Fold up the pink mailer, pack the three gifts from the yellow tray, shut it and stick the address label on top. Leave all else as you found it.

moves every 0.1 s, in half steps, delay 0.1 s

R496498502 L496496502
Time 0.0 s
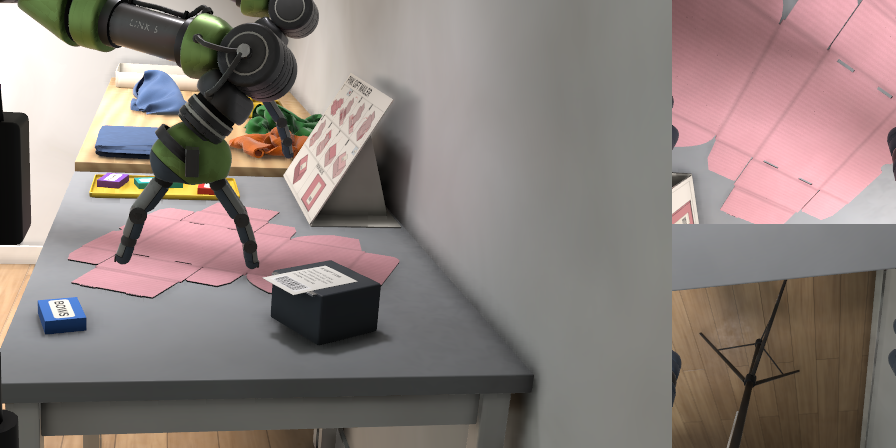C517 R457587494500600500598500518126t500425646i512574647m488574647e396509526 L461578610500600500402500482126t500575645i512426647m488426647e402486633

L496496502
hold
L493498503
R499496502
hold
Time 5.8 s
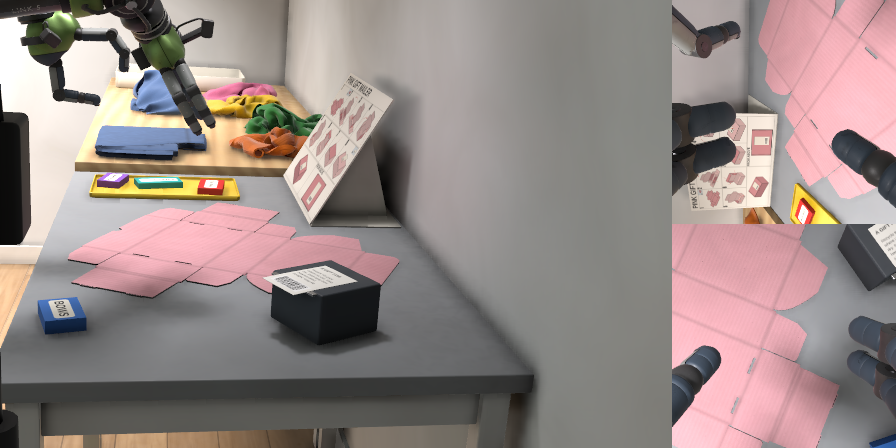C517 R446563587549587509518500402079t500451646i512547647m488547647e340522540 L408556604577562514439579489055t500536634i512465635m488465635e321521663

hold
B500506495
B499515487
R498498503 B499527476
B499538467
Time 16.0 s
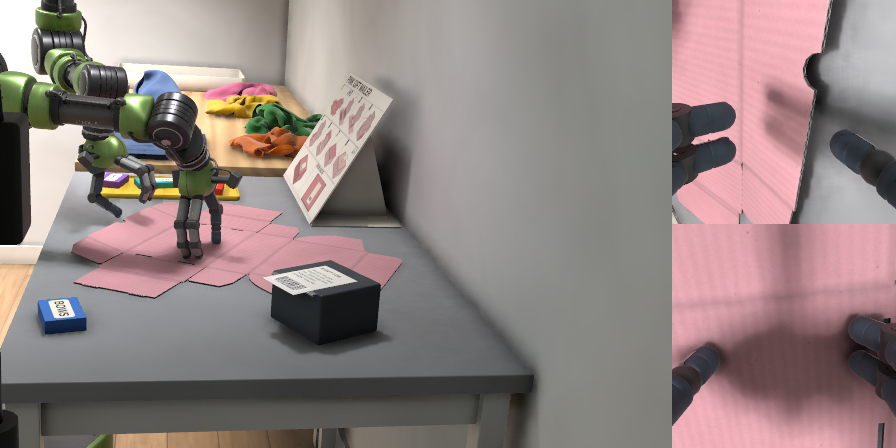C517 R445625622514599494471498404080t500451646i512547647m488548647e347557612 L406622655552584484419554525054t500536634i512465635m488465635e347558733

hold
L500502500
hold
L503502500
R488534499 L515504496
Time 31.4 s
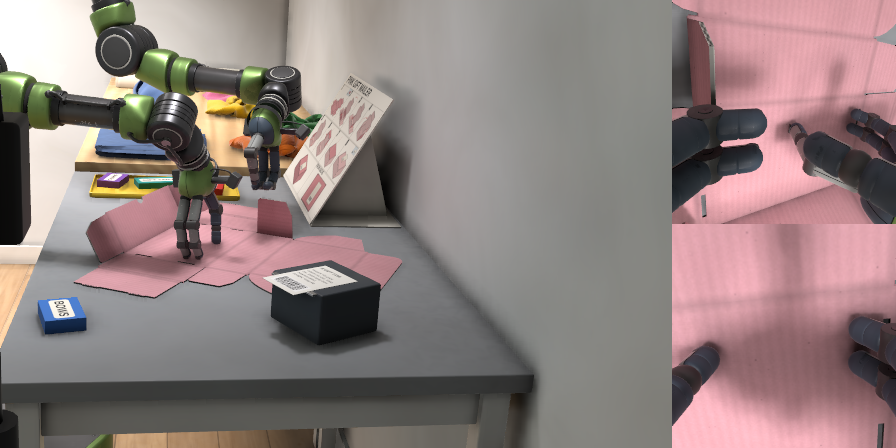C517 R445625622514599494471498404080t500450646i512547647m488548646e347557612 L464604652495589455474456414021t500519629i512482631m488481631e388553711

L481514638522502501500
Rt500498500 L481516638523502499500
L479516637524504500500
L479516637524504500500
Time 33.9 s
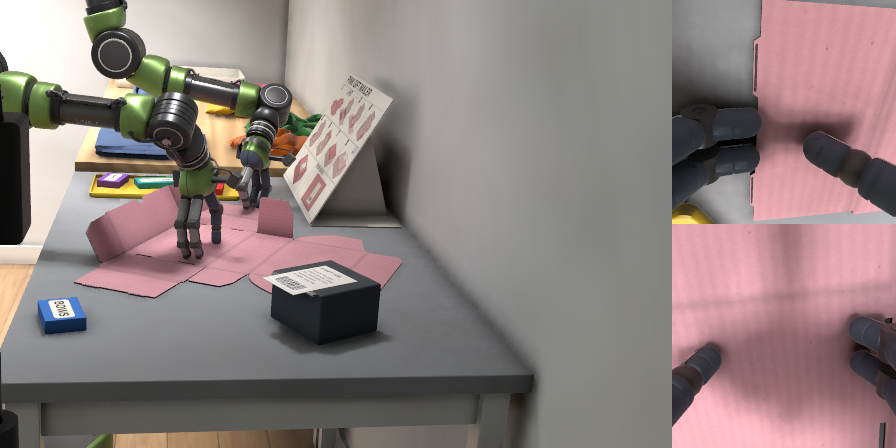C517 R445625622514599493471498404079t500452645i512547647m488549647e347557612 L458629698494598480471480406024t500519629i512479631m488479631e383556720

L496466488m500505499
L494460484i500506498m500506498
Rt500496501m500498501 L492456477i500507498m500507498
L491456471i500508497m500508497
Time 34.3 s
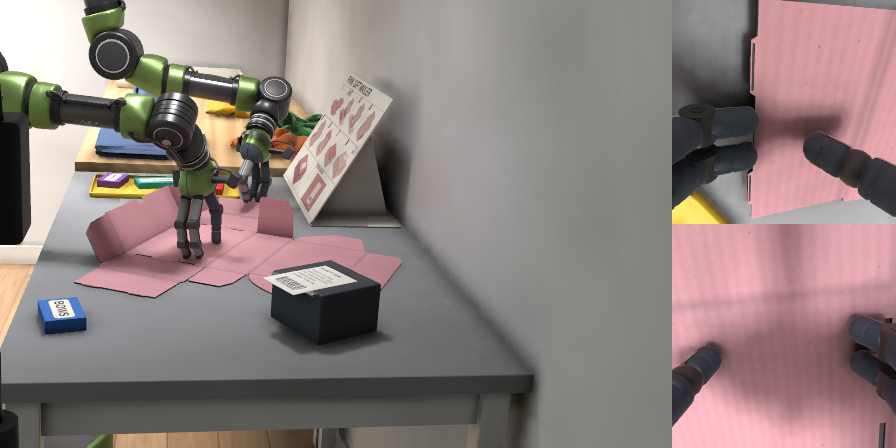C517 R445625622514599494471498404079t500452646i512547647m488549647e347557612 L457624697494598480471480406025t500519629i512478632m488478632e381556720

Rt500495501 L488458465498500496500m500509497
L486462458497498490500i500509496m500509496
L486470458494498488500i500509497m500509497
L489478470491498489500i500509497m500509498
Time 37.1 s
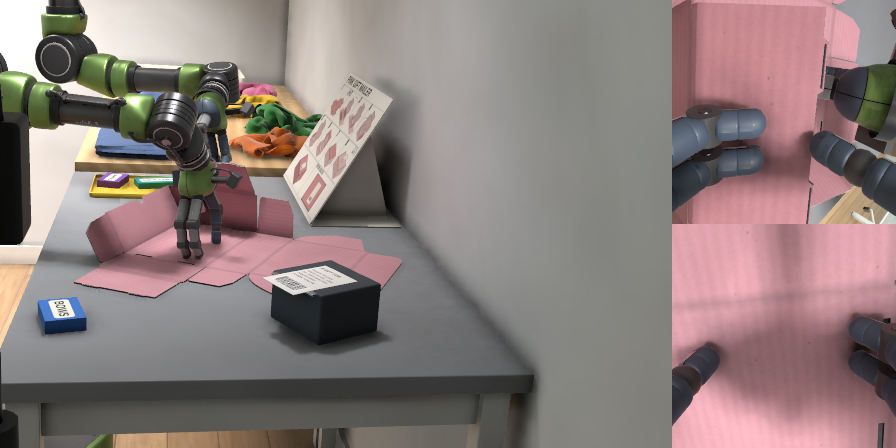C517 R445625622514599493471498404080t500451645i512547647m488548647e347557612 L442598649512574433477437426022t500520630i512482630m488481630e357560718

L488526455475500507500t500499500i500500501m500501501
L491522464481500506500t500501502i500499501
L496516478488500504500m500499502
R488526496t500500501 L500506493497500500500t500506501i500494500m500493502
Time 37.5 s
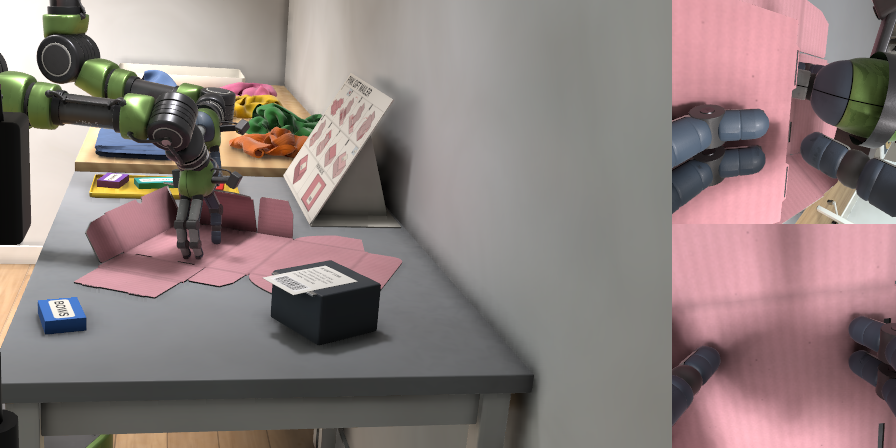C517 R445625622514599494471498404080t500451646i512547647m488548646e347557612 L440601641509564424480426435018t500519629i512483631m488484630e358560718

R486490492t500507500i500495500m500495501 L506488509512498494500t500510500i500489500m500486502
R483448483t500515499i500490499m500490500 L510466524526496487500m500483502
R477410464t500522498i500485499m500486499 L512446538538496480500m500483501
R474382447498500499500t500497500i500503500m500503500 L509436546542496478500m500488500
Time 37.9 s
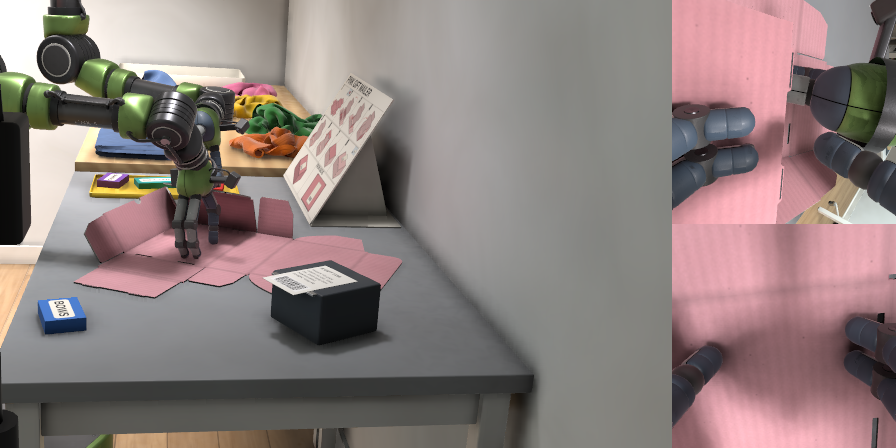C517 R443622620512599493471497404064t500459645i512541646m488541647e345557612 L441599643512570429478432430038t500528630i512473631m488473631e355560719

R459384440504500498500m500507500 L508434547543496477500
R461408451 L510446539535494481500m500497500
R475446470 Lm500501500
R489478488502500501500 Lm500503500
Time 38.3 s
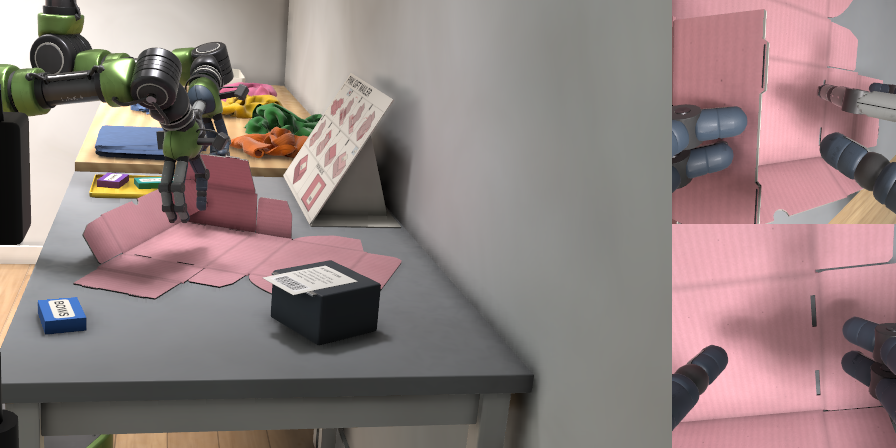C517 R438604611514599495471499404074t500454646i512545647m488545647e340558610 L443589651523582447473453416044t500529630i512472631m488464631e353560719

L502498501m500506500
Lm500507500
Lm500506500
hold
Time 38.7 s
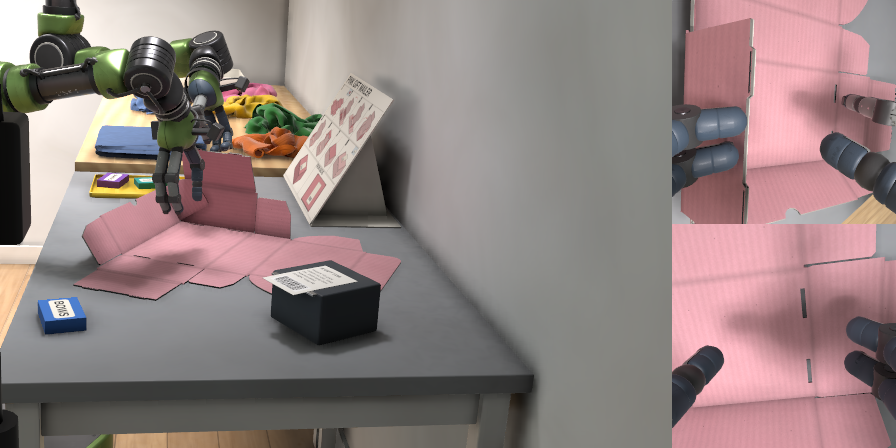C517 R437602610513599495471499404075t500453646i512546647m488545647e340558610 L444588651524583449473455415041t500529630i512472631m488469631e353560719

R497498500 L497498500
hold
R497496498 L499498502501500498500
R496492492 L499496502504500498500
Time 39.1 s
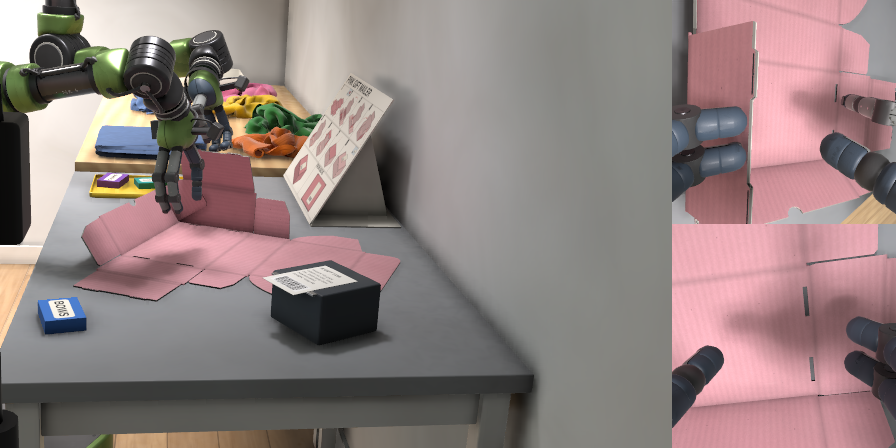C517 R437602610513599495471499404075t500453646i512546647m488545647e340558610 L444588651524583449473455415040t500529630i512472631m488472631e353560719

R480486491508500496500 L501486508512500494500
R453480494520500492500 L505470518525498488500
R427478500534500487500 L509480519534496483500
R414480508542502486500 L510524502538496480500
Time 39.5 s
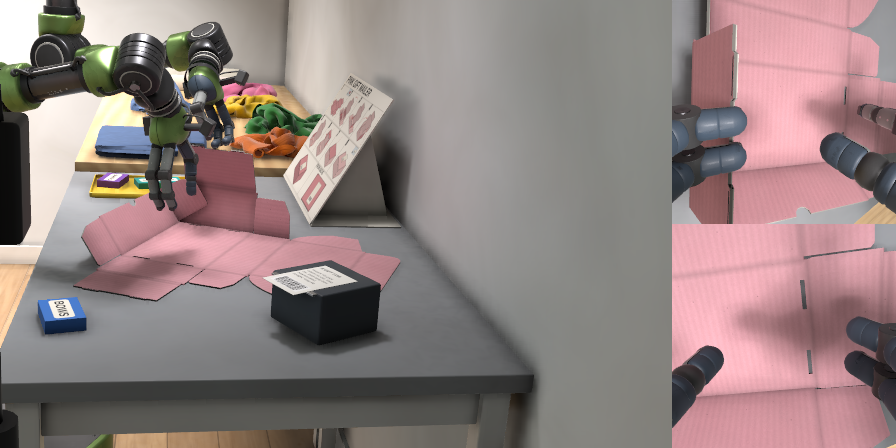C517 R432599609516599504471509405075t500453646i512546647m488546646e334559610 L445585654529586459472467410040t500529630i512472631m488472631e353560719

R412488514545502485500 L511576481535498481500
R412492517545502485500 L513612465533500481500
R414496518545500485500 L513626458532500483500
R416496519543500484500 L512632455530500485500
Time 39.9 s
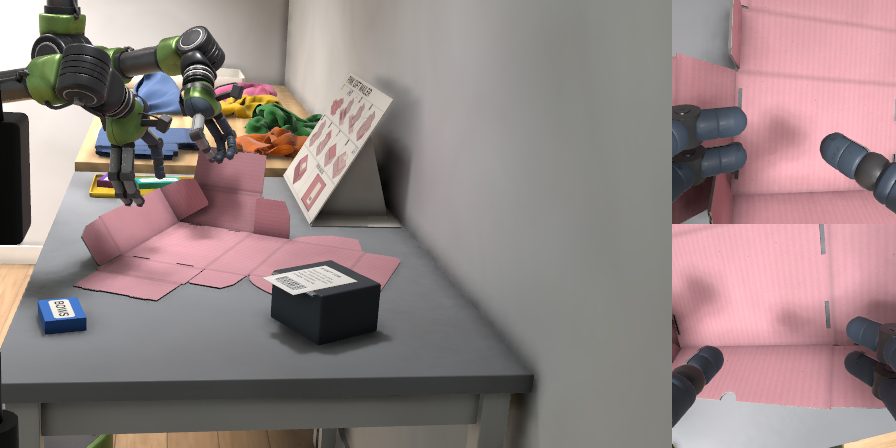C517 R417597612525592529472535411075t500453646i512546647m488546646e320560615 L447600650538590477470488405040t500529630i512472631m488472631e355560719

R416496519543500484500 L511630456529500484500
R413496519543502484500 L510626458526500484500
R413496519545502485500 L507612469522500486500
R413498519545500485500 L504586481
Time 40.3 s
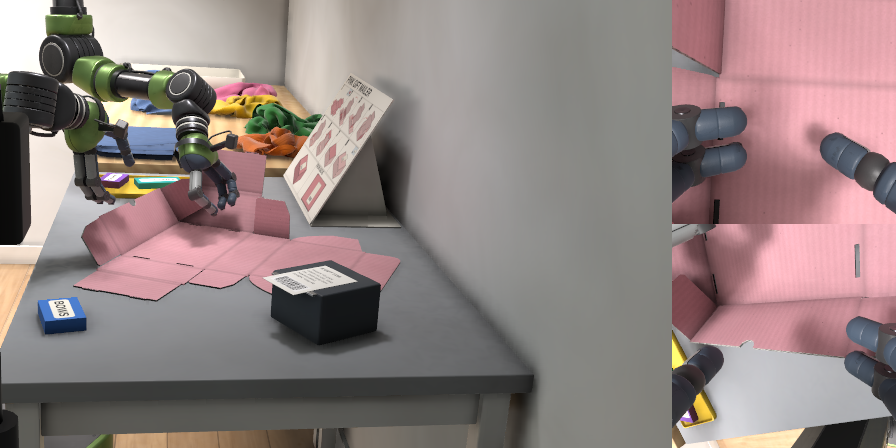C517 R403596615534580550476559423076t500453646i512546647m488546646e309558623 L450621643546588492470506405040t500529630i512472631m488472631e360560715

R421512518541500487500 L501564491
R436544514532500489500 L498550499501500498500
R457578509522500493500 L499538502
R479604502512500496500 L498534503
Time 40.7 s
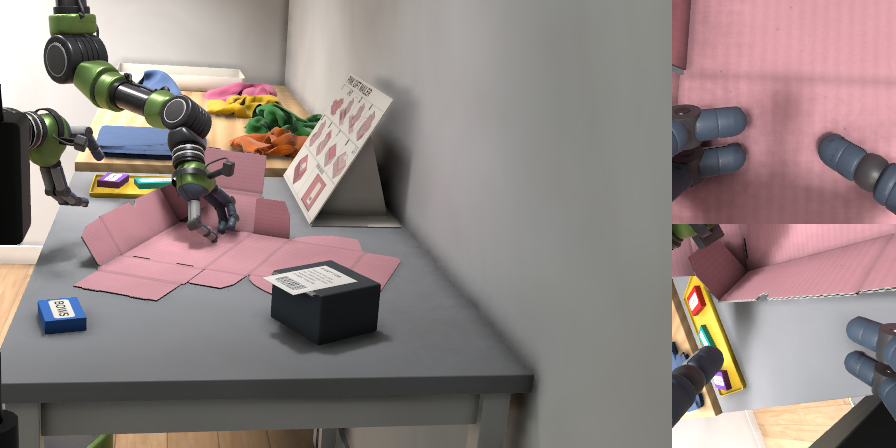C517 R392601618539565565481575437076t500453646i512546647m488546646e307557629 L450628641548587493470509405039t500527628i512472631m488471629e362559713

R495598497 Lt500503502
R503566495 Lt500503503
R504532498 Lt500504504m500503503
L497530508t500502503i500501499m500500502
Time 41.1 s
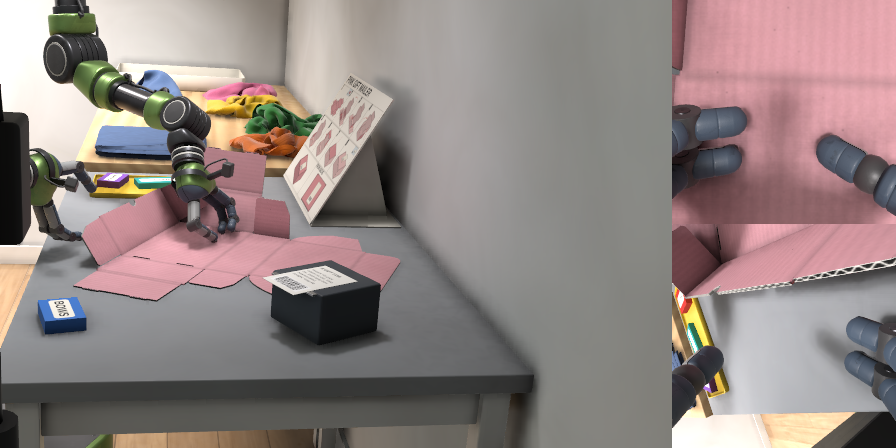C517 R391614618539563567481577439076t500453646i512546647m488546646e311558626 L450629641548587493470509405039t500526627i512472631m488470628e363559713

Lt500500502i500503499m500502502
Lt500497501i500505499m500503501
Li500504499
hold
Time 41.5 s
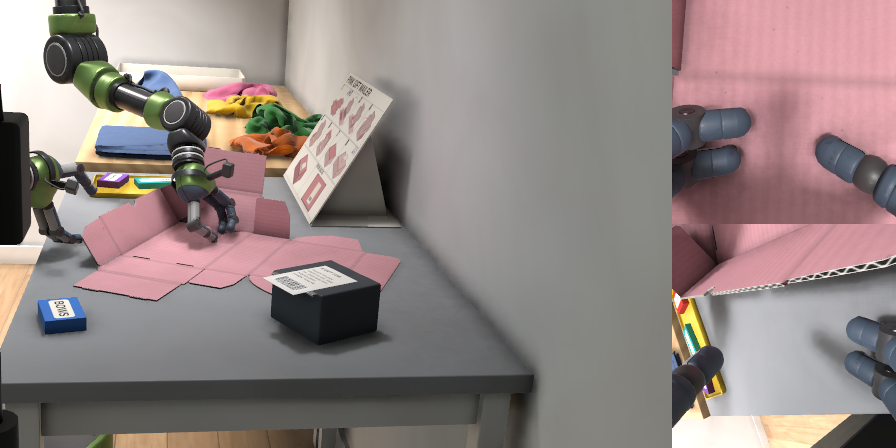C517 R391614618539563567481577439076t500453646i512546647m488546646e311558626 L450629641548587493470509405036t500525626i512476630m488469628e363559713

R504500501 Lt500499502i500500499
R507502500 Lt500501502i500498500m500503502
Lt500502503
Li500498501
hold
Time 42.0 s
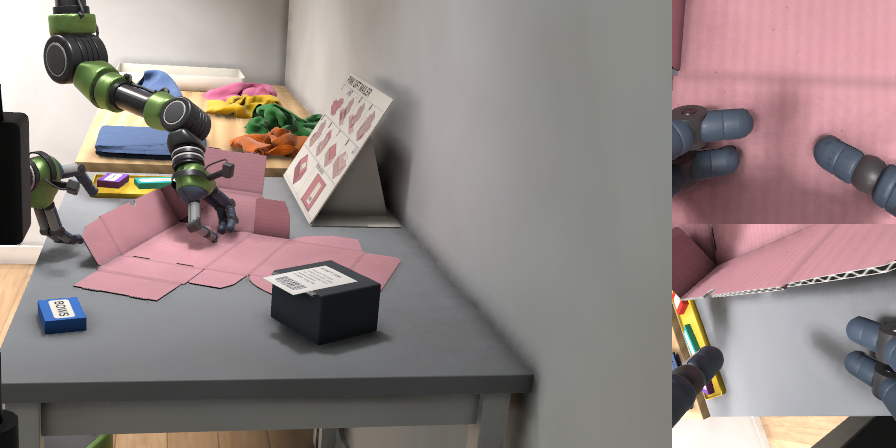C517 R391614618539563567481577439076t500453646i512546647m488546646e311558625 L450629641548587493470509405036t500525626i512475629m488469628e363559713

Lt500501502
hold
R503500500 Li500501500
R516500487500498500500 L496530509
R534502470 L496534509
R551504452500496500500
R558504445
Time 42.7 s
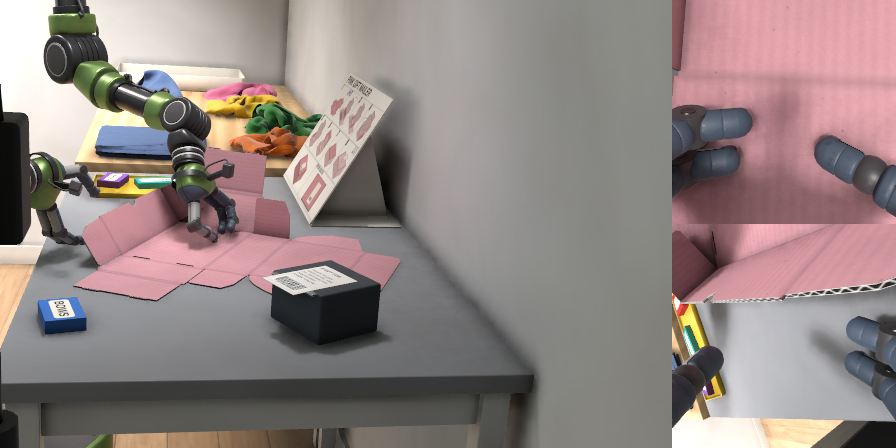C517 R394614615539563567482577438076t500453646i512546647m488546646e315559621 L450629641548587493470509405036t500525625i512475630m488469627e363559713

R564504447
R571502455
R577500471
R580500488t500501500i500499500m500498500
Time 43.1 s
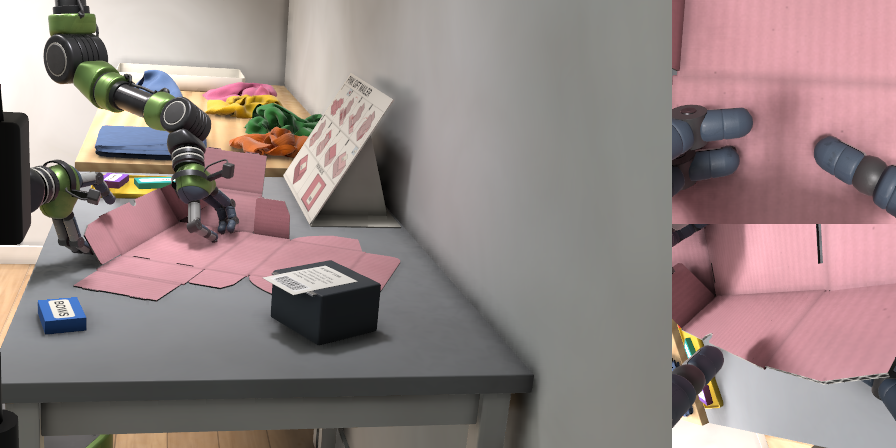C517 R404615607538563568482577439076t500453646i512546647m488546646e325560612 L450629641548587493470509405036t500525625i512475630m488469627e363559713

R579500506t500503500i500498500m500497500
R577500523t500511499i500492500m500492500
R580500536t500511499i500491500m500492500
R584498544t500503500i500496500m500498500
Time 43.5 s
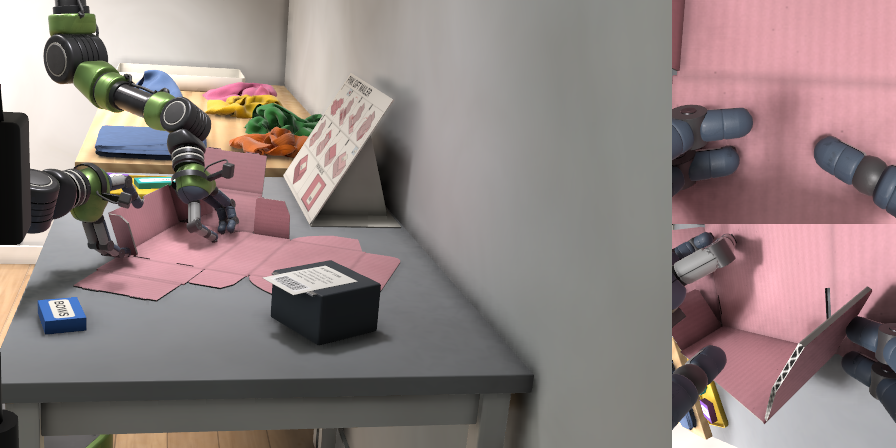C517 R417615608538563568482577438066t500459645i512543647m488541647e331559607 L450629641548587493470509405036t500525625i512475630m488469627e363559713

R574500552t500500499i500497500m500499499
R555500558t500499500
R527500563500500500500
R505498562i500499499m500498499
